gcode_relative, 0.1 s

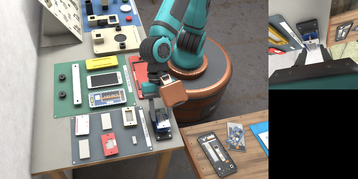R 704 -117 58, 58 21 -79, -35 94 -1, 45. Camera 1170 -135 772, -62 -10 -78, -17 99 0

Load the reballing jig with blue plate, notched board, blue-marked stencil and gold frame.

G91 G1 X-0.3 Y0.6 Z-1.6 A0.0 B0.0 C0.0 S42.4
